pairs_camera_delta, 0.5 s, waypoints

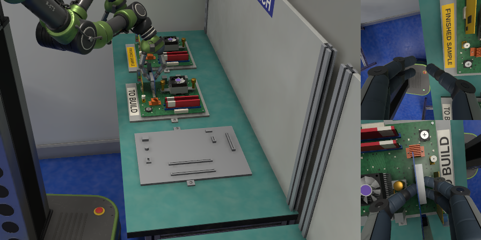R -108 -166 1671, -4 96 26, -99 0 -16, 6, tips 0 -12 144, 12 11 146, -12 11 146. L -280 -376 1851, -18 73 66, 98 21 4, 17, tips 0 18 145, 12 -16 147, -12 -16 146. Base. Camera 920, 2 -81 -58

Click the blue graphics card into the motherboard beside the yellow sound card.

R: position x=-1 y=+9 z=+4 rotation rx=+1.8 ry=-0.2 rz=+1.8 grip=-6 thumb thumb_x=+0 thumb_y=+26 thumb_z=-14 index index_x=+0 index_y=-22 index_z=-11 middle middle_x=+0 middle_y=-23 middle_z=-12 | L: position x=+0 y=+0 z=+0 rotation rx=+0.1 ry=+0.0 rz=+0.0 grip=+1 thumb thumb_x=+0 thumb_y=+0 thumb_z=+0 index index_x=+0 index_y=+0 index_z=+0 middle middle_x=+0 middle_y=+0 middle_z=+0 | base forward=+0 left=+0 turn_left=+0.0
